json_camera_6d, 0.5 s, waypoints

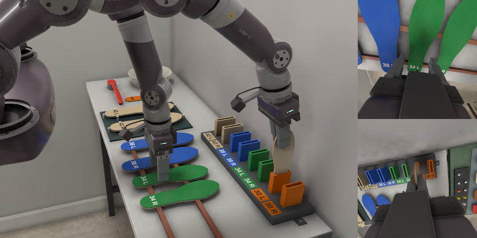R 243 51 833, 24 82 51, 33 43 -84, 9. L -53 134 948, 0 89 46, 33 43 -84, 64. Base. Camera 598, 0 -89 -46
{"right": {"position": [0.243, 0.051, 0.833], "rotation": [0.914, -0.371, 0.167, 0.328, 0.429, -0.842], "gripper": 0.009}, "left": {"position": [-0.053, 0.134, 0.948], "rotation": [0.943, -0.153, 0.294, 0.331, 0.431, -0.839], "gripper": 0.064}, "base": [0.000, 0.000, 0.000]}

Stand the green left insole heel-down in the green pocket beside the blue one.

{"right": {"position": [0.242, 0.052, 0.833], "rotation": [0.914, -0.369, 0.167, 0.328, 0.429, -0.842], "gripper": 0.028}, "left": {"position": [-0.053, 0.134, 0.948], "rotation": [0.943, -0.153, 0.294, 0.332, 0.431, -0.839], "gripper": 0.064}, "base": [0.000, 0.000, 0.000]}
